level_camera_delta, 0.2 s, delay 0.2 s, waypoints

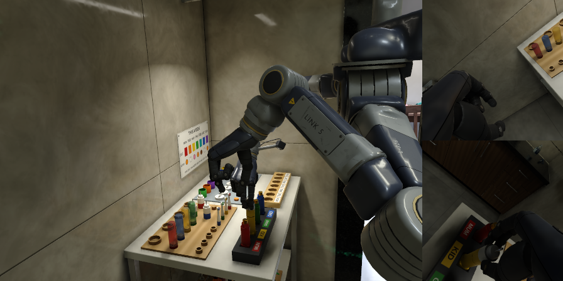R 97 410 868, 0 100 0, -33 0 -94, 19, tips 15 29 124, 23 64 125, 5 63 125, -10 42 56, -22 41 51. L 27 242 595, 0 100 0, 93 0 -37, 14, tips 15 -27 124, 15 -67 126, 6 -44 74, -10 -40 66, -21 -39 60. Base. Camera 545, -1 23 97, 100 6 0

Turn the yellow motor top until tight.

R501501499500546500485t504527490i498486495m500487494r501499501l501499501 L500500500t500501500i500500500m500500500r500500500l500500500 B500500500
